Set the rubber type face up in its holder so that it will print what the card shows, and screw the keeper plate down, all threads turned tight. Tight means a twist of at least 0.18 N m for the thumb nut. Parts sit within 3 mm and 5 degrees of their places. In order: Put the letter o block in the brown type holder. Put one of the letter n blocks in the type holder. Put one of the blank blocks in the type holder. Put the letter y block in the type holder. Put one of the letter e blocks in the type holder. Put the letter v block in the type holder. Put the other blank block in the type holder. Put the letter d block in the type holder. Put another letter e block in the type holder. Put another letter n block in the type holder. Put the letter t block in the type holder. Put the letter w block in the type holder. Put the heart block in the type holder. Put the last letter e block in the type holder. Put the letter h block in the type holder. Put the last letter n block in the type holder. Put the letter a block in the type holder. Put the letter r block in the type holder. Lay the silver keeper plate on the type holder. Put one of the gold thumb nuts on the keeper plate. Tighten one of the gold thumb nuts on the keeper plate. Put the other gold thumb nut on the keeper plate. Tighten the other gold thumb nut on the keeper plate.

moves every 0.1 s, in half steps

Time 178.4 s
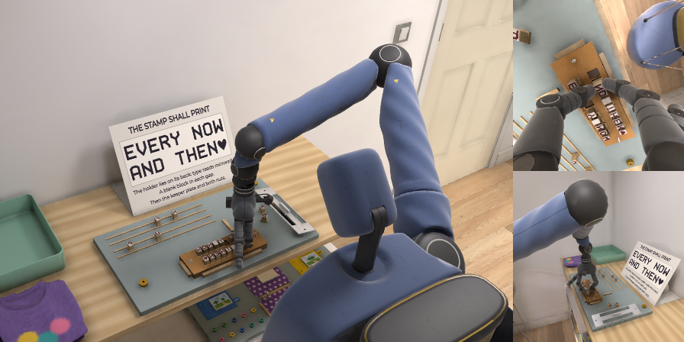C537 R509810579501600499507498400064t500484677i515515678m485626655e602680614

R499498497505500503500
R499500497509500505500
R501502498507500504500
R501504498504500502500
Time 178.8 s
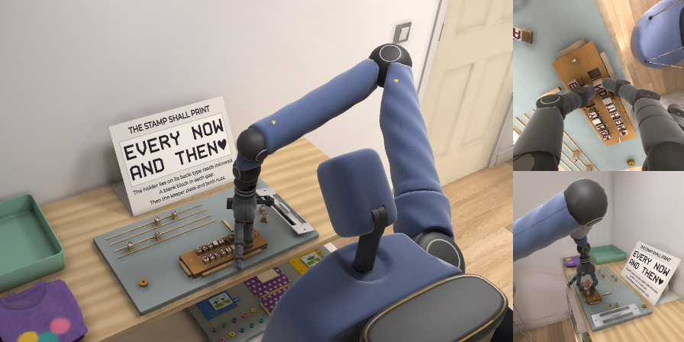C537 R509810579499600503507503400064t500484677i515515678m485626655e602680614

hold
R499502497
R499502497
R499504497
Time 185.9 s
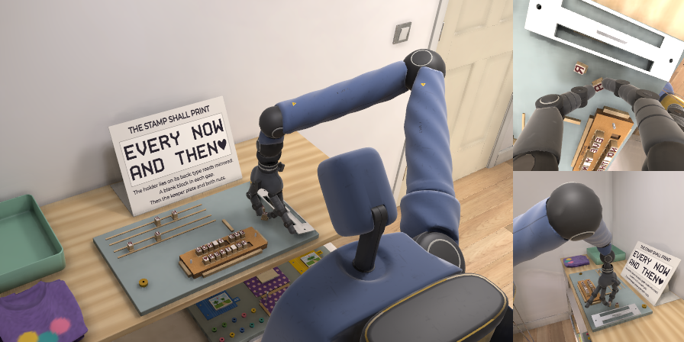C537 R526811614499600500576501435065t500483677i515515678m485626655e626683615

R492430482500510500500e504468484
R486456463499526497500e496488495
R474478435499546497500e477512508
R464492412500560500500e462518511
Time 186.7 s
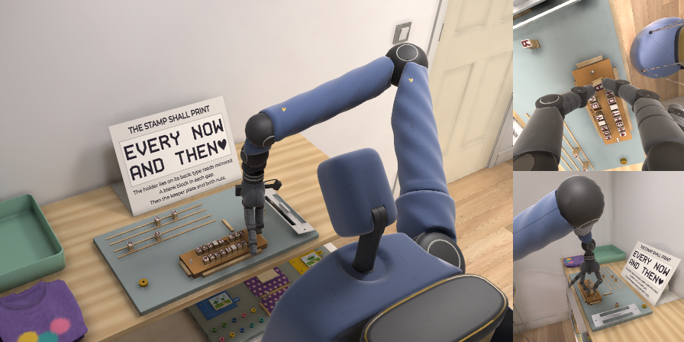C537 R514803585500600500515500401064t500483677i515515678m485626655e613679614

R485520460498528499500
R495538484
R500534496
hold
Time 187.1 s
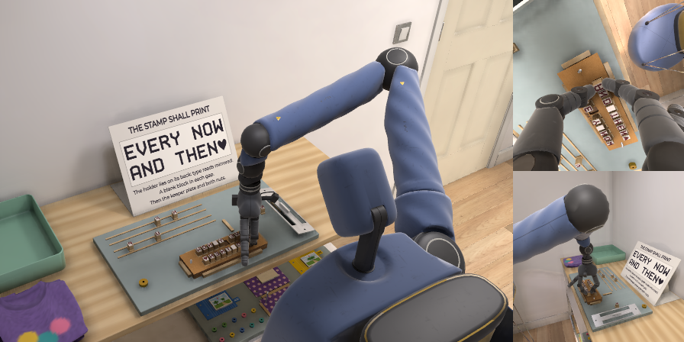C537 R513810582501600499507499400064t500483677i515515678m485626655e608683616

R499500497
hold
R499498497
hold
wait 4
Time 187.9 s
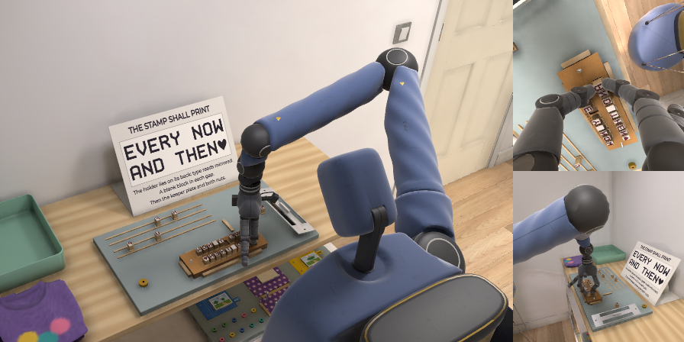C537 R513810582501600499507499400064t500483677i515515678m485626655e608684616

R499500497504502502500
R499504497
R499504497
R499502497501500503500
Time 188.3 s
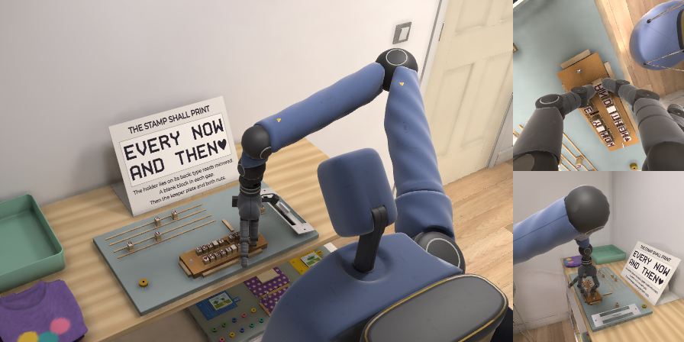C537 R513811582500600501506501400064t500483677i515515678m485626655e607684616

R499502497
R501502498
R499502497
R499502497e498498499
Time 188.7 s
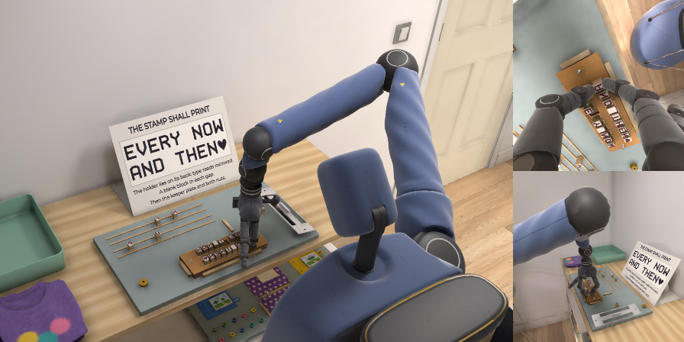C537 R513812582499600501506501400064t500483676i515515678m485626655e608685617

Re499496497
hold
hold
hold
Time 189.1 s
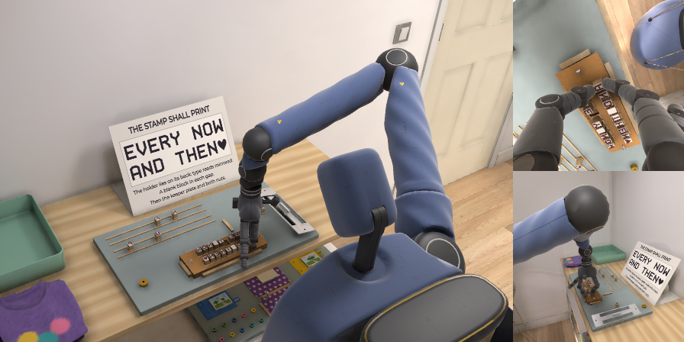C537 R513812582499600501506501400064t500483676i515515678m485626655e608684616

hold
hold
hold
hold
Rt500497500i500508499
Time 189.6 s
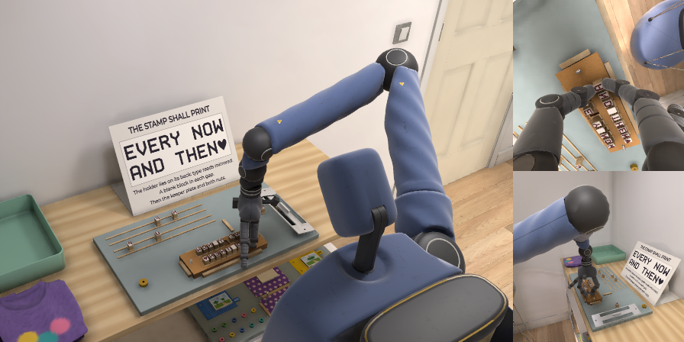C537 R513812582499600501506501400064t500483676i515515678m485626655e608684616

Rt500496500i500507499
Rt500495501i500507499
Rt500499500i500507500
Rt500502500i500503501
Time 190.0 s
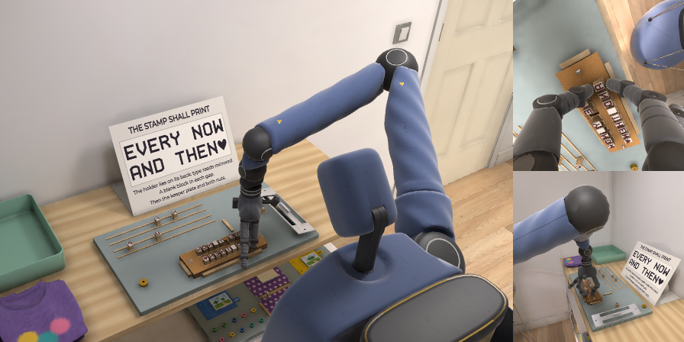C537 R513812582499600501506501400072t500480677i515523677m485626655e608684616

Rt500503500
hold
Rt500501500
hold
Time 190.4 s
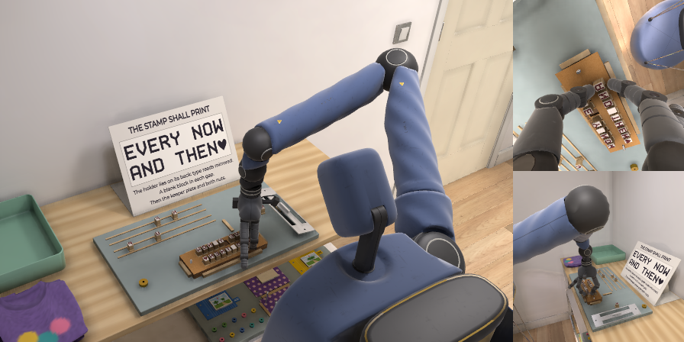C537 R513812582499600501506501400070t500482677i515524678m485626655e608684616

hold
R499478497
R500460500501496498500
R502464508501480498500
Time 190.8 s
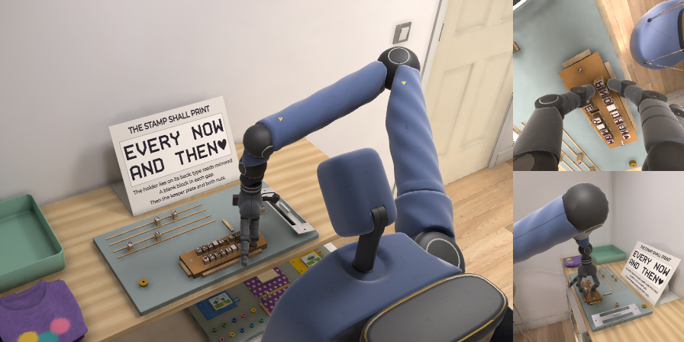C537 R513808582499600501507501400070t500482677i515524678m485626655e609682615

R506480517500460500500
R511492529500438500500
R512496536500424500500e529496498
R511498538500418500500e525492496
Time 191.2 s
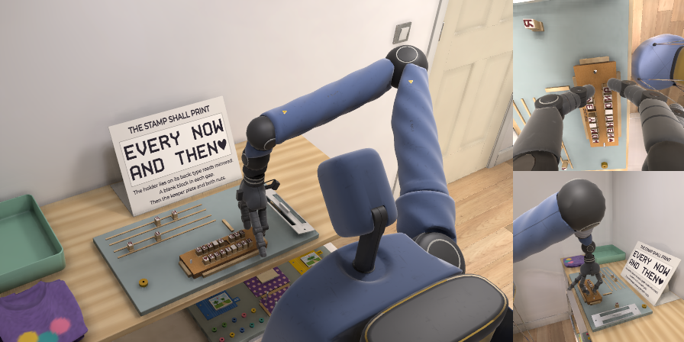C537 R515806588499600500547501412070t500482677i515524678m485626655e614680614

R511496538500418500500e526494498
R514496537502416501500e526498498
R515498540502414501500e524498497
R515498540502414501500e521496495
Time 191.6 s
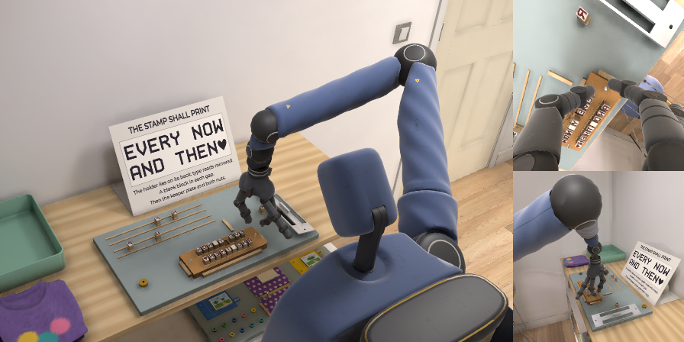C537 R518806597498600500590501456070t500482677i515524678m485626655e619679613

R513496539502414501500e519492494
R512496541502414501500
R512498541501412498500
R515498540501412498500
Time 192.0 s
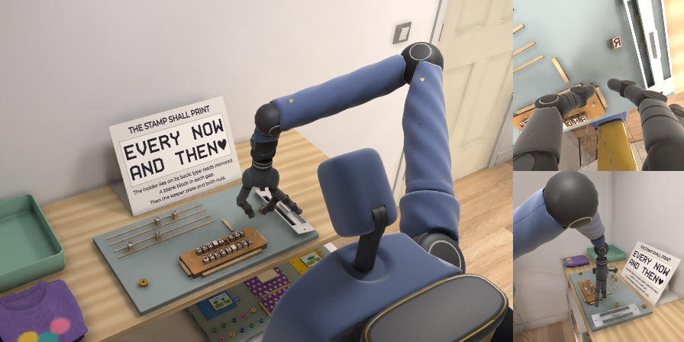C537 R521806606499600499598501519070t500482677i515524678m485626655e622677612

R513496539502414501500e511490492
R515496540502414501500e511486492
R513496539502412501500e506488494
R513498539502412501500e503490495
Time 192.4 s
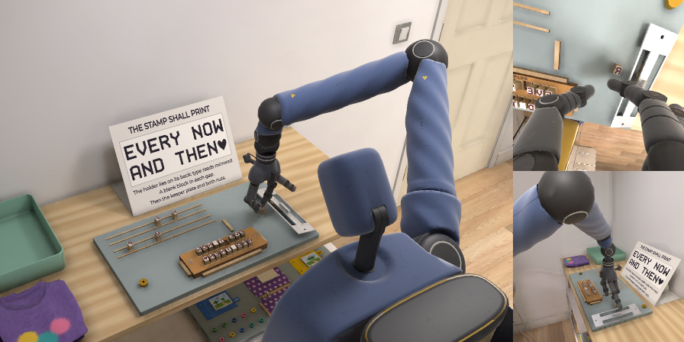C537 R524806615499600499567501574070t500482677i515524678m485626655e624674611

R515498540503414499500e501490494
R513498539503416499500
R509508533500428500500e509522509
R509516525500446500500e511536517
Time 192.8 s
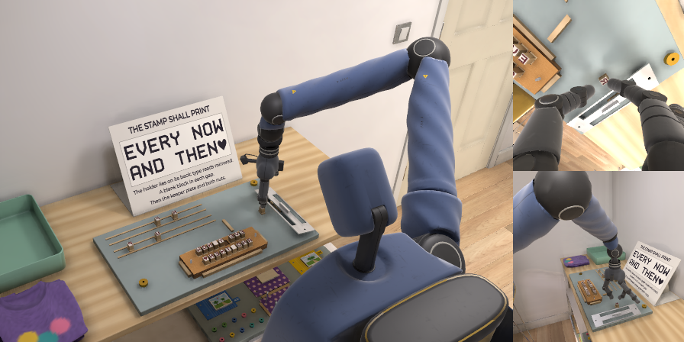C537 R527806624500600499513501599070t500482677i515524678m485626655e625673610

R505520512503470499500e503530515
R501514503503490499500e497516510
R498508495
hold
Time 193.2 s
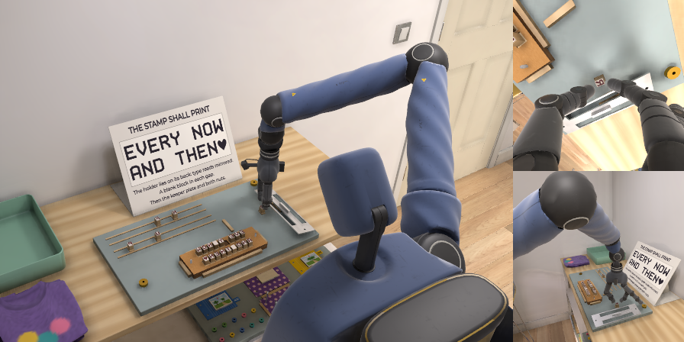C537 R527810626500600500500500600070t500482677i515524678m485626655e625677612

hold
hold
Rt500498500
hold
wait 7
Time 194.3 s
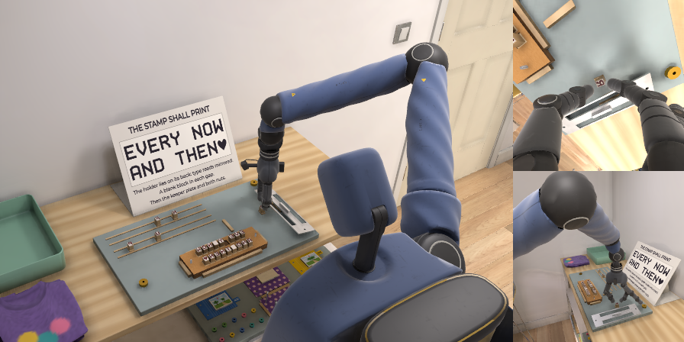C537 R527810626500600500500500600072t500480677i515524678m485626655e625677612

R501506498500504500500e504518509
R500514500500506500500e507532516
R500518500e506538517
R499518497e505536516
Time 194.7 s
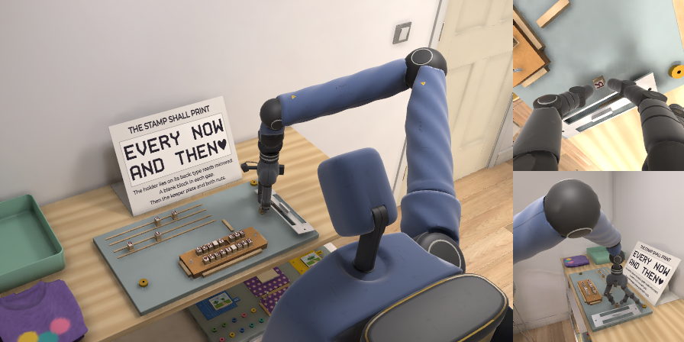C537 R527814626500600500503500600072t500480677i515524678m485626655e626682614

R498514499
R498510499
hold
R499498497
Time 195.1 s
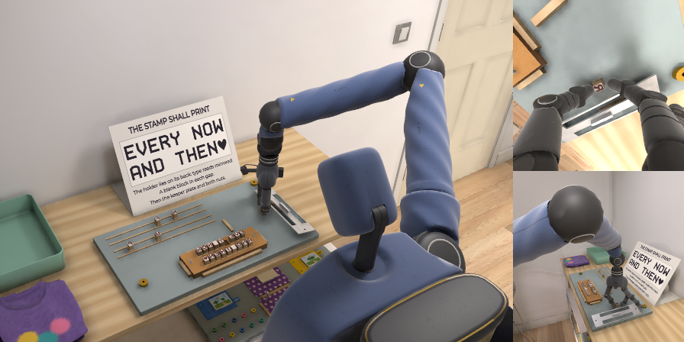C537 R527816626500600500503500600072t500480677i515524678m485626655e626685616

hold
hold
Rt500504500i500492500
hold
Rt500503500i500492500
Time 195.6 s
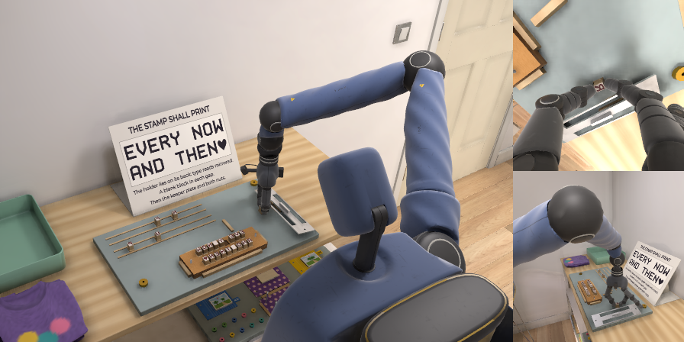C537 R527816627500600500503500600066t500483677i515518678m485626655e626684616

hold
Ri500493500
Rt500502499i500491499
Rt500503499i500490498
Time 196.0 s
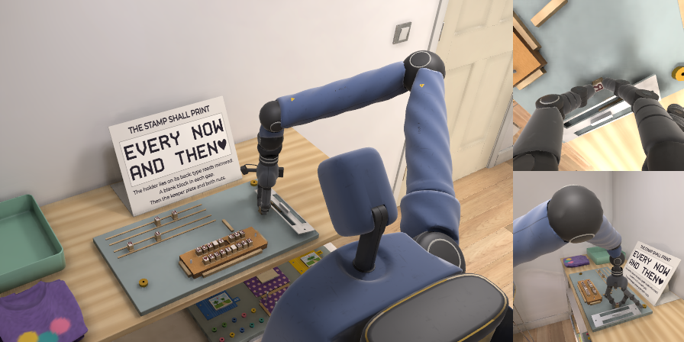C537 R527816627500600500503500600066t500482677i515515679m485626655e626684616

Rt500505498i500490496
Rt500506497i500492496
Rt500508497i500495497
hold
